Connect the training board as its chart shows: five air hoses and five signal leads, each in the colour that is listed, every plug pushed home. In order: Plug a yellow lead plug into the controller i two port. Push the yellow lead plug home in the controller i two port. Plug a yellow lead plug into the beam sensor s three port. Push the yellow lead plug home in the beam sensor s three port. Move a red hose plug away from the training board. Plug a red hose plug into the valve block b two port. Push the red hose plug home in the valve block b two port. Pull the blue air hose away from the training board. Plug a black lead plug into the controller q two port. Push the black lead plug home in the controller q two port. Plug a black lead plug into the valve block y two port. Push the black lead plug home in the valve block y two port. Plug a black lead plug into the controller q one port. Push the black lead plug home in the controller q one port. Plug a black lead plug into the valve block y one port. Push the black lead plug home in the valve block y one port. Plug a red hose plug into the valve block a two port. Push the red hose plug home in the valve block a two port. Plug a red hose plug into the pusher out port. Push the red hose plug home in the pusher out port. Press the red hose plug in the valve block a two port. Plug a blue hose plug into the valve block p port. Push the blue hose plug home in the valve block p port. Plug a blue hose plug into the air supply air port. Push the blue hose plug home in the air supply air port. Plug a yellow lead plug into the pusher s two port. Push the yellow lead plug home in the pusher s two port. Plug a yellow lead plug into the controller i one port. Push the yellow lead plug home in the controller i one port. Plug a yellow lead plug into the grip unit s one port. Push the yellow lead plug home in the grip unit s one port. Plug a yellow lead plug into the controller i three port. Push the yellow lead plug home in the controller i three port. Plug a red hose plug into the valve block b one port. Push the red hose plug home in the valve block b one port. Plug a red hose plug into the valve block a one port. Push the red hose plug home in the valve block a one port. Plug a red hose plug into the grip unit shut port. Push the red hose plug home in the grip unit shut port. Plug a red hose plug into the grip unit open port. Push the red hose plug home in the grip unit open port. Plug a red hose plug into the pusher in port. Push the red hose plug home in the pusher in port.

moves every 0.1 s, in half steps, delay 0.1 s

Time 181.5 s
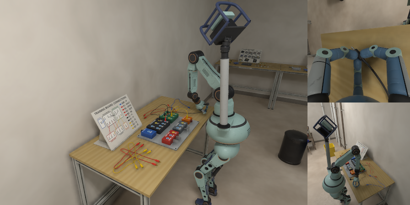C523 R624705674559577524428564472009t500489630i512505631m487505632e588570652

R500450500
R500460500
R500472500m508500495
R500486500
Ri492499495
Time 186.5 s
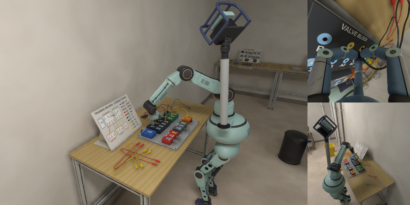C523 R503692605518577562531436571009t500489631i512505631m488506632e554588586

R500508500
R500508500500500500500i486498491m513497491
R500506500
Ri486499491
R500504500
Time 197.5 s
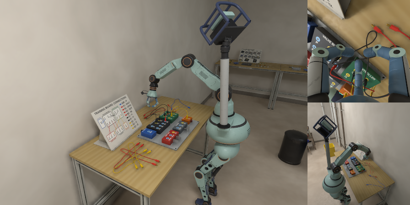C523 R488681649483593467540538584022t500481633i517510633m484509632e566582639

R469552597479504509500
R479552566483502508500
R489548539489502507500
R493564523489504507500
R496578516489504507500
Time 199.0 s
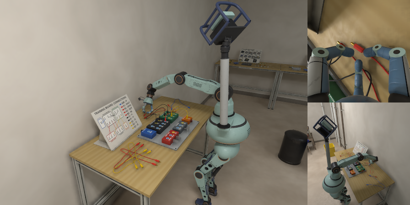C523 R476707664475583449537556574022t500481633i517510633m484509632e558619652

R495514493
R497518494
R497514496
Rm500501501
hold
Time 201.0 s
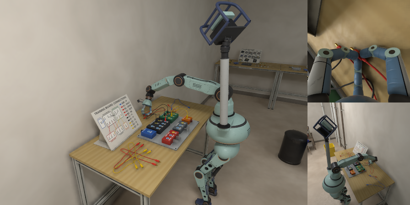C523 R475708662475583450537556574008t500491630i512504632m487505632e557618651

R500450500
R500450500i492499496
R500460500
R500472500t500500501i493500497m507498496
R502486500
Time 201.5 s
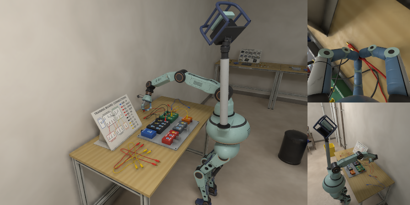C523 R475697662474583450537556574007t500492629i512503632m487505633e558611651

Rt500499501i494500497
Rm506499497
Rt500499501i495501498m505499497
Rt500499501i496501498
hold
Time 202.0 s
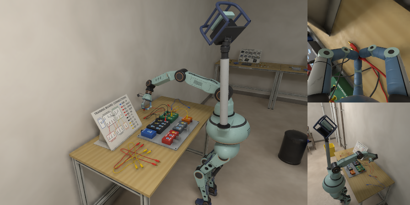C523 R475695662475583450537556574007t500491631i511503632m487505633e559610650

R500502500t500499501m504499498
Ri496501498
Rt500499500
Rm504500498
Rt500499501i498503500m503500499
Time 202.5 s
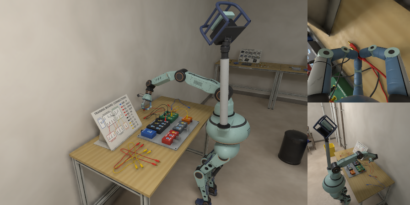C523 R475695662475583450537556574008t500489631i512504632m487505633e559610650

hold
R500486500502500500500t500499501m504500499
R500458498506500499500
R505434491514498498500i497501499m505500499
R513426478525496497500
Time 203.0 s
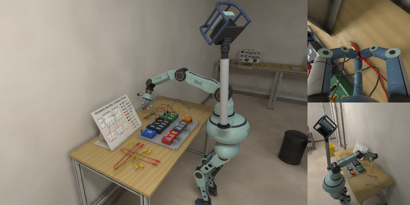C523 R475690662475584452537554576010t500488632i512506633m488506634e560602648

R521430462531496496500i496500499m505500498
R529440451535498495500m505500497
R536450440539498493500i495499498m506500497
R541466435540496491500
R544478431540496489500i494498496
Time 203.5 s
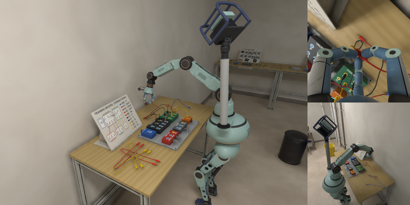C523 R483674650479596480536526589010t500488632i513508634m488506634e569574630

R544490429540498489500i493498496m506499496
R544496429538498489500
R542500431536498489500i493498496m507499496
R544502431538500489500i492497495
R544502431538500487500m507500495
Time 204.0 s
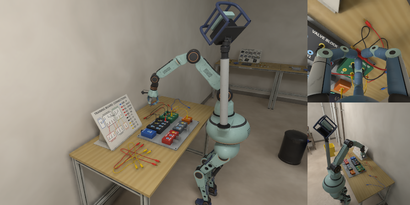C523 R494672634487599511535494593010t500488632i512507634m488506634e574563616

R544500427538498487500i491497494
R544502427538498487500i491497494m508500495
R546504429538500487500
R543508433538500485500i490497493
R541520435538498485500m509500495
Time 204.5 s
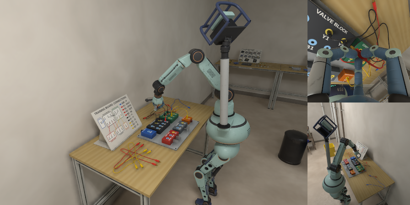C523 R506672616497589545532458585010t500488632i512507634m488506633e574561600

R536536440538498485500
R528542455532500486500i489496493
R516536472522500489500t500500501m510500495
R508544485515500492500i488496492
R507564491513498494500
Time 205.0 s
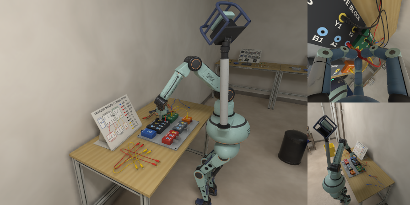C523 R515680603507571570524431568010t500488633i512506634m488506633e566572584

R505562495511498493500i488497491m511499494
R503534496
Ri488500493
Rm511496492
R500500500500500500500t500500499i495503498m507496494
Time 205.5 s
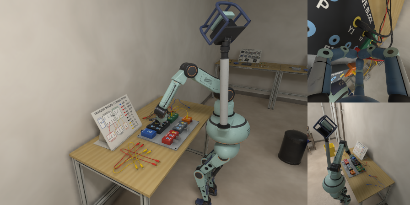C523 R516690602509566575521425563005t500488633i507502629m491509633e559582579

Rt500500499i503503503m499498500
Ri505504504m497499501
Rm497499502
Ri503502502m497499501
Rm498499501
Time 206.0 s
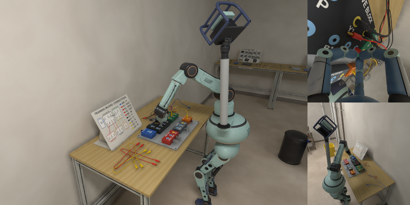C523 R516690602509566575521425563006t500488632i509506631m491507632e559582579

R500496502498500502500t500493500i507504501m493503500
R499484506491502505500m493504500
R499474508481502508500
R500466512472504512500
R500464512466504514500
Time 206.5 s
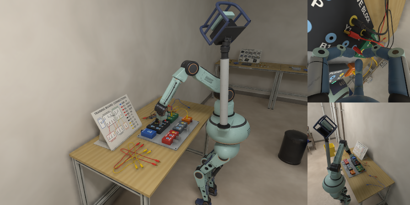C523 R516687603506573568524433570021t500481632i516509633m484509632e565573585

R500466512462504513500
R500472514460504513500
R500478514460504513500
R500480512460504513500
R500484512460506511500
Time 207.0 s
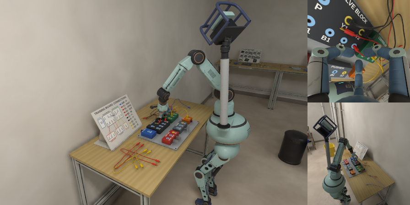C523 R516680606498592538534465587022t500481632i516510633m483510632e577559598

R498488514458506511500
R498492514460504511500
R500496514460504509500
R500500512463504507500
R498502512467506508500
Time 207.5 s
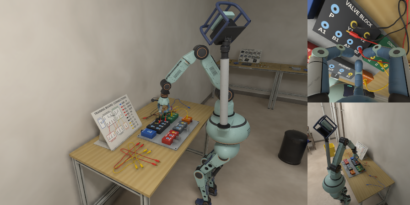C523 R515677608491599506539498592022t500481632i516510633m483510632e584555607

R499508510469506506500
R501512510471504504500
R499512508477502503500
R499512506483502504500
R499520506481504504500
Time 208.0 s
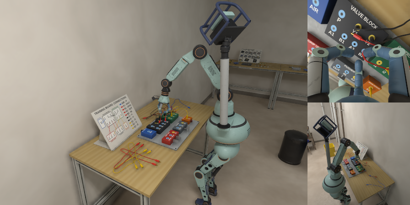C523 R515680610485596479543526587022t500481632i516510633m483510632e583556615

R501526508478504501500
R499516508486502502500
hold
R500500498
hold
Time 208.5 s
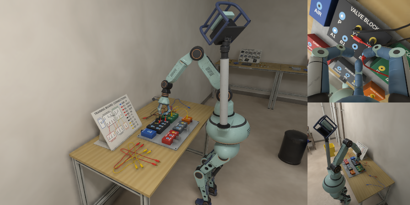C523 R515683611482593468544537582022t500481632i516510633m483510632e581559619

hold
R498502500
R493510493
R486520484500500498500
R482528481502500498500
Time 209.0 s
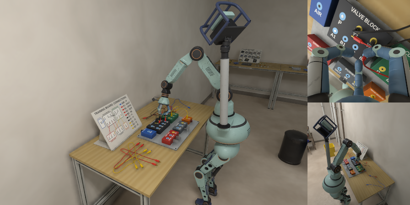C523 R514685610483593468544536582022t500481632i516510633m483510632e578560618

R482534481502498498500
R486538484
R489538488
R493528493502500500500
R497516496
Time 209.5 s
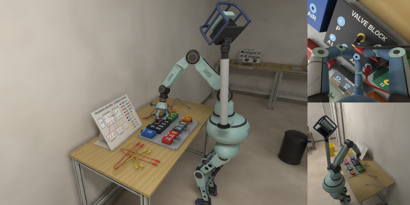C523 R510694606484594469544535583022t500481632i516510633m483510632e571566617

R499516496
R499520496
R500514498
hold
hold
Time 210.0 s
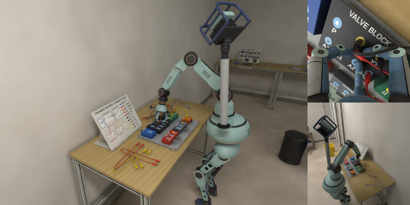C523 R509698605484594470544534583022t500481632i516510633m483510632e569568617

hold
hold
Rt500505500i496497500m504497500
hold
Rt500505500i496497500m504498500
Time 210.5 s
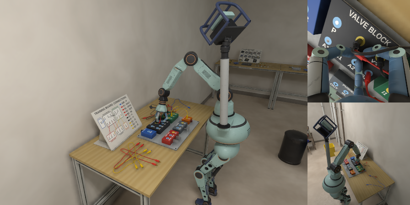C523 R509698605484594470544534583018t500484632i515509633m485509633e569568617

Rt500499500i498499500
Rt500501499i497498498m503499498
Rt500503498i495497496m505497497
R498502500
Ri495498497
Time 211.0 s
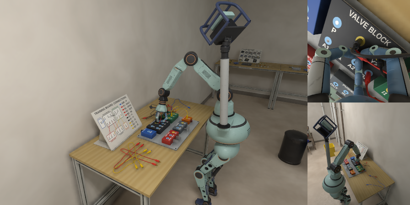C523 R509698605484594470544534583010t500487631i512505632m488506632e569568617

R500502500t500502499i494498497m506498497
R500504500t500502499i493498496m506497496
Rt500503499i493497496m507497496
hold
hold
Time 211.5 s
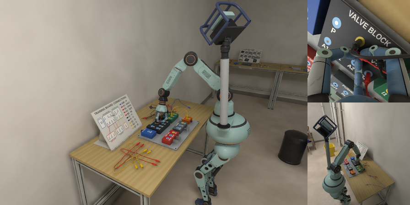C523 R509699605484594469544534583009t500489629i512505632m488506632e569569617

Ri492497495
R500498500
R500490500
R500478500
R500464500t500501500m508497495
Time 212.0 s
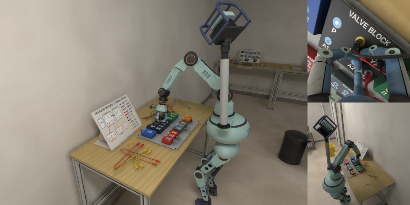C523 R509698605484594470544534583007t500491629i511505632m488505632e569568617

R500454500
R500450500
R500452500
R500466500
R498478500
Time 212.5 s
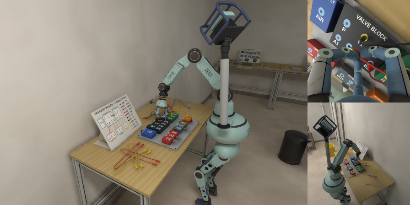C523 R509685605484594470544534583007t500491629i511505632m488505632e577561616

hold
hold
hold
R500478500504500501500t500502500i492497495m509497495
R502460498510498499500
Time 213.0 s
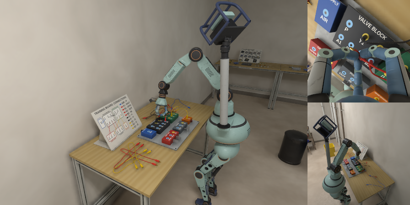C523 R509683605484594470544534583007t500491629i511505632m488505632e579559615

R503462496519496496500
R503476494525494495500
R503486494531492496500t500500501i492498495m507498495
R505492495533494494500t500499502i493498496m506498496
R507498495535494495500i494499496
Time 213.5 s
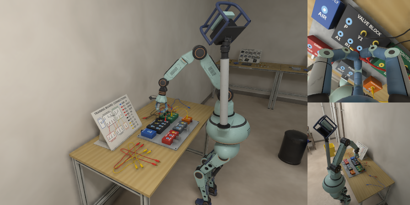C523 R510675605488599490540514591006t500492629i512505633m488505633e583556609

R507500493535494493500t500498501m505499496
R507500493538494491500t500498501i495499497m505499497
R509500493540494491500i496500497m504500497
R509500493542494491500i495500497
R509502493540494489500t500501500i494499496m505499497
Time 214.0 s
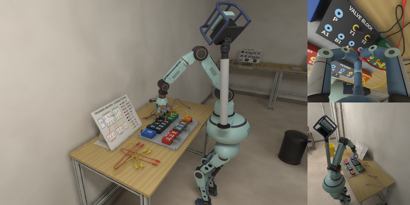C523 R512675604494598520535483592007t500490630i511505633m488505633e581557602

R509504493540494489500i494498496m506498497
R507508493542496489500t500502499i493497495m507498496
R507512493540496487500
R507518493540494485500i493498496
R509528493540494485500i494498496m506498496
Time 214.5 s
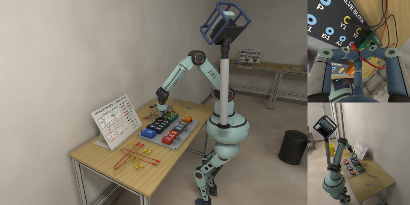C523 R515677603503582557527444579007t500491630i511505633m488505633e570566588

R507534493536496485500
R504528497528498490500t500500501
R504526499519498492500
R504540499515498492500m506499497
R502556498515498492500
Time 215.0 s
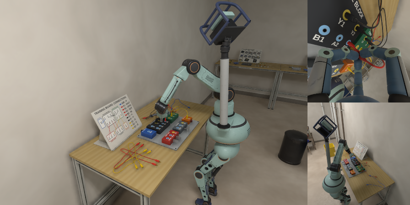C523 R517684603508564577517423562007t500491630i512505633m488505633e561580579

R500540498511498495500m505499497
R500514500i495499497
Rt500499501
hold
hold
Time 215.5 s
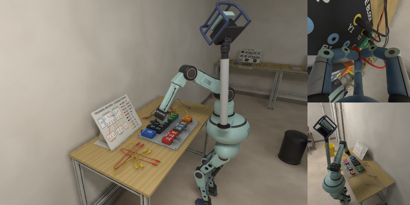C523 R517690603509558581514419557007t500491630i512505633m488505633e558585577

R500504500496500499500
R500508500492500499500
R500510502490500497500
R500510502492500497500
R500508502496500499500
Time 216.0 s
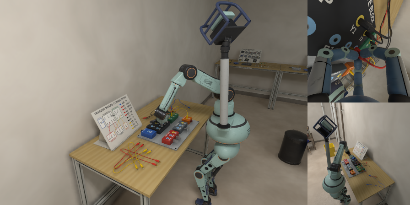C523 R517692603510562577513422561007t500491630i512505633m488505633e558585579

R500508500
R500508500
R500506500
R500504500
Rt500501500
